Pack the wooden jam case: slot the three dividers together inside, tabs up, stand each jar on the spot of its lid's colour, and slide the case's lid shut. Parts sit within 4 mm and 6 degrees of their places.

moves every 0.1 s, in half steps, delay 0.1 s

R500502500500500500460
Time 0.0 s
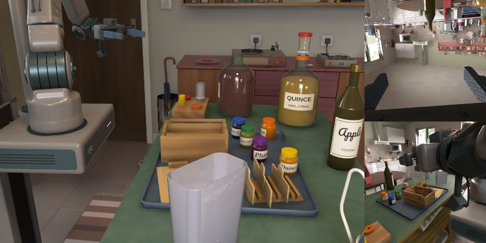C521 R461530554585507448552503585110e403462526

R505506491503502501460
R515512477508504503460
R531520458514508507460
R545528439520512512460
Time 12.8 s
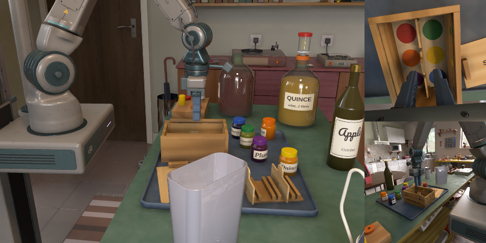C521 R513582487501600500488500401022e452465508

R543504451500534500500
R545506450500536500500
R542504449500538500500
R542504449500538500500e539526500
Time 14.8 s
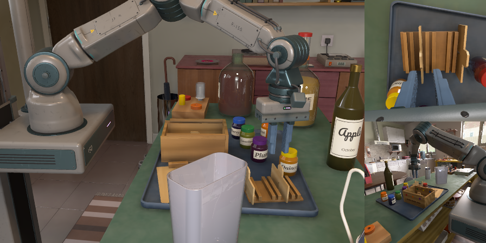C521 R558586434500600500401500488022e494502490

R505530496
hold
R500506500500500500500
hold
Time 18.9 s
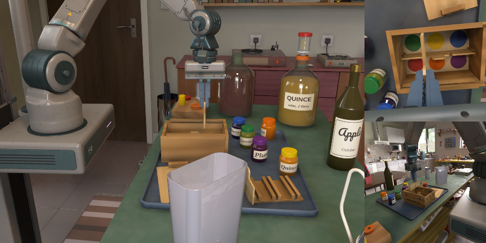C521 R518575490500600494400501505002e450474531

hold
R502508499
R502514499498500501500
R502516499
R501514502
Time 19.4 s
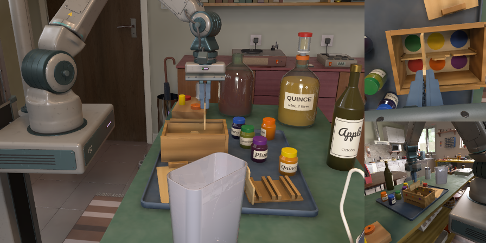C521 R518576490500600493400500505002e451475531

R499510503
R499508503502500499500
R501510502504500499500
R501514497508500499500
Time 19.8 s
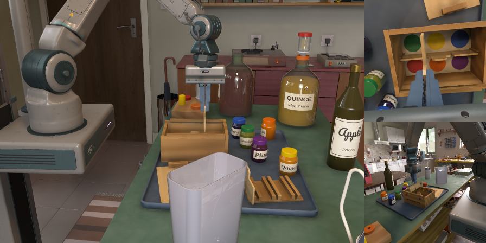C521 R518578490500600493400501505002e452476531

R500522496508500499500
R500532496508500499500
R499538496
R499540496e519514505
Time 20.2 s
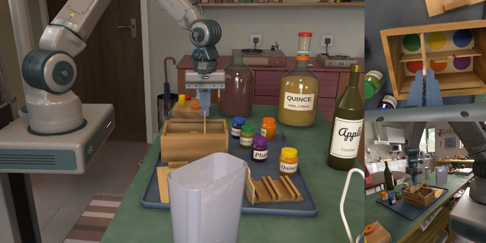C521 R518582490501600499400501505002e455476528

R500538500e516516509
R502536499
R499530498
R500526500
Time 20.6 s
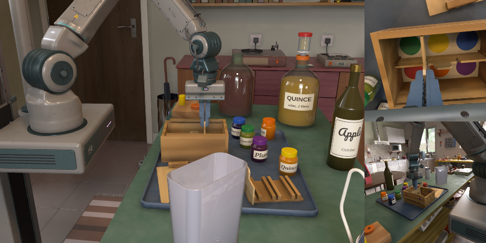C521 R518590489501600500400501505002e461480529

R500528500
R500530500
R499532498
R499532498
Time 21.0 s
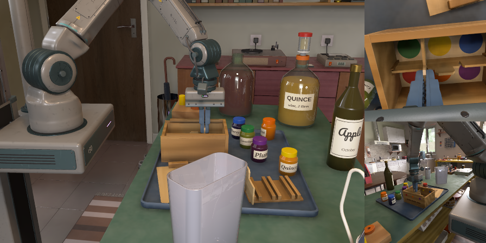C521 R518596490501600500400501505002e464482529

R500532500
R500530500
R500528500
hold
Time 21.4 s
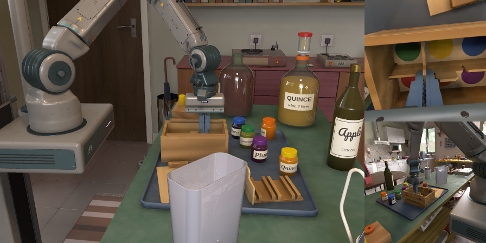C521 R518598489502600500400502505002e465483529

hold
R500516500
R502504499500500500510
R502502499500500500506
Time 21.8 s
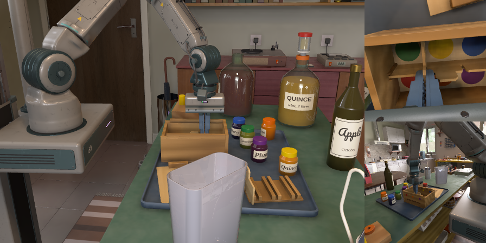C521 R518598489501600500400501505002e465483529

hold
hold
hold
hold
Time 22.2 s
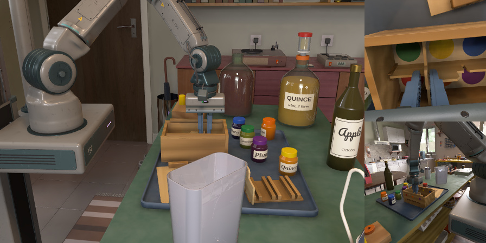C521 R519598489501600500400501505012e465483529

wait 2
R500500500
R500492500
R500482500
R500472500
